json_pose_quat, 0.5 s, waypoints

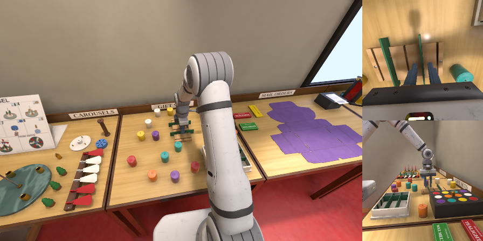R 600 49 49, -1 0 -100, -100 -4 1, 24. Base. Camera 5 139 705, 71 -10 -69, -14 -99 0
{"arm": {"position": [0.600, 0.049, 0.049], "rotation": [0.002, 0.720, -0.694, -0.004], "gripper": 0.024}, "base": [0.000, 0.000, 0.000]}

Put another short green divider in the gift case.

{"arm": {"position": [0.601, 0.049, 0.033], "rotation": [0.001, 0.720, -0.694, -0.003], "gripper": 0.000}}
